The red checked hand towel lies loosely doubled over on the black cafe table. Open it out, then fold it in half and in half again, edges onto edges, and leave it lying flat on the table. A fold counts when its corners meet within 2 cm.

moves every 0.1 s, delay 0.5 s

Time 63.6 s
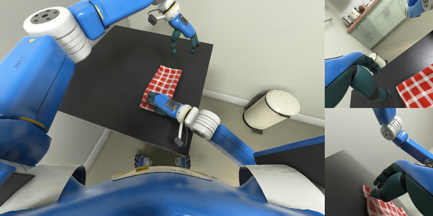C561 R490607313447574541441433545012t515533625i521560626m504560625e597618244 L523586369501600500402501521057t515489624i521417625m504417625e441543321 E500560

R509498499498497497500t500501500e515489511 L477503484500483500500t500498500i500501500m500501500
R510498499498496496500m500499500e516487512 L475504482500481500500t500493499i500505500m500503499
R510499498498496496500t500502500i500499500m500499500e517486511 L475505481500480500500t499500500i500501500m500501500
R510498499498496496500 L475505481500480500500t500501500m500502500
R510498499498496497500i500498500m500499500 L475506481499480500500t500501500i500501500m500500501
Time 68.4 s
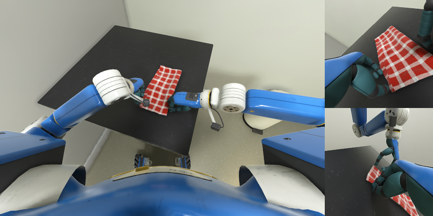C561 R512613312465593512412463531000t514543624i522552626m504550625e628566273 L477611324500600500486500401031t515476624i521430625m504430625e402601279 E500560

Rt505531483m501490494 L504502498
Ri495483491 L504501498
Rt505526486i496482491 L504501498
Ri497482490 L504502498t501500501i500499501
Ri497481490
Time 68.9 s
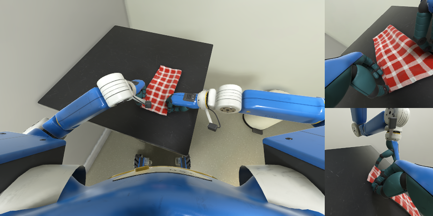C561 R511614312465593512412463531000t515545623i524549625m504549624e627567276 L478614324500600500486500401031t515476624i521431625m504430625e402602278 E500560

hold
Rt506526485i497482490
Li501498500
hold
Lt502501500
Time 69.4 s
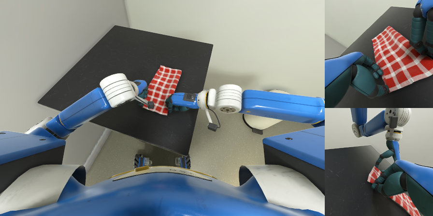C561 R511614312465593512412463531000t513549622i522547624m505551625e627567276 L480614324500600500486500401031t514476624i521431625m504430625e404602279 E500560

R501495500t505523487i497484491m500491495 L500497499t502502500i500498500m500499500
R502487501500501499500t503510495i499493496m500496497e502484505 L500489500499500500500i500498500
R503482502500502498500t502492501i499507501m499505500e502477507 L499482501498500500500t501503500i500497500m500498500
R504481502499503497500t501486503i499510502m499507501e502478506 L497480501498500500500t500501500i500499500m500499500
R505483503499504497500t501483503i499512501m499509501e501484503 L496481501497500500500t499502500i500499500m500498500
R505483505498505496500e500489503 L496483501496500501500e500488514
R507484507498506495500t501489501i500508500m500508500 L494484502496500501500t499503500i500498500m500497500e495482515
R509484508498507495500m500505500e500501499 L491485503496500501500e488476514
R512485509497509494500t500493500i499507500m500507500e500522493 L488485504496500500500t500503500i500496500m500496500e484474511
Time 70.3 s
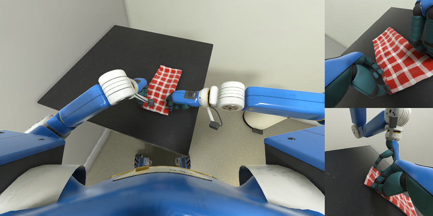C561 R511610313466593513412464532000t514549622i523550624m505552625e628562277 L480610324500600499486499401034t516478625i521428625m504429625e405601282 E500560

R514485509497510494500e497536490 L486485504495500500500e482472509
R518486510496512494500t500493500i500507500m500507500e497529492 L485486504495501501500t500504500i500496500m500496500e480471506
R520486511496512494500e499510497 L483486505495501501500e480470503
R521486512496513494500t500493500i500507500m500507500 L482486505496500501500t500505500i500496500m500496500e479470501
R521486512496514493500 L481487505495500500500e479469498
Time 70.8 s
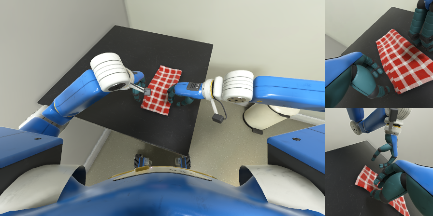C561 R515603316474596513413471540018t515530625i522563626m504564625e628557278 L477603325499600493486493401039t515480625i521426625m504426625e404595288 E500560

R522487512496514494500t500493500i500506500m500506500 L481487505495500500500t500504500i500496500m500496500e478469496
R522487512495513494500 L481487505496501501500e480469495
R520488511495512495500t500494500i500505500m500505500 L482488505496501501500t500503500i500497500m500497500e484475495
R518488511496511495500 L484489504496501501500e488482495
R515490509497510496500t500496500i500504500m500504500 L487491504497500500500t500503500i500497500m500498500
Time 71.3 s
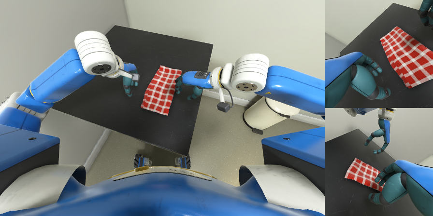C561 R524597321485598510420482558035t515522624i521572626m504572626e628565275 L470597327498599485485485402049t515485625i522421625m504421625e394581290 E500560

R513492507497508497500 L489492503498500500500m500498500
R510494505497506498500t501497500i500503500m500503500 L491494502498500500500
R508495504498505498500 L493495501498500501500e495492498
R505496502i500501500m500501500 L496497500e496491499
L498497500
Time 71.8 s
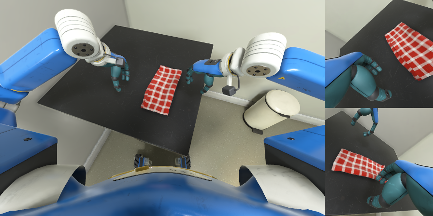C561 R534591327496600504433494574050t515514624i521579626m504580626e629558276 L462591329497597477484477404058t515489625i522417625m504417625e386568288 E500560

R501498499500500500500
hold
hold
hold
hold
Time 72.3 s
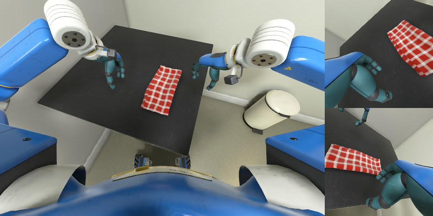C561 R539589330500600501441500581057t515511624i521583626m504583626e629555277 L458589330496597474484474405061t515491625i522415625m504415625e384564287 E500560

hold
hold
hold
hold
hold
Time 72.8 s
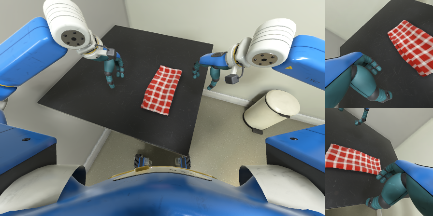C561 R540589330500600500441500581057t515510624i521583626m504583626e629555276 L457589330496597474485474405061t515491625i522415625m504415625e384564286 E500560

hold
hold
hold
hold
hold
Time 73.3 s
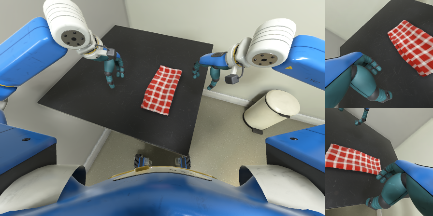C561 R540589330500600500441500581057t515510624i521583626m504583626e629555276 L457589330496597474485474405061t515491625i522415625m504415625e384564287 E500560

done
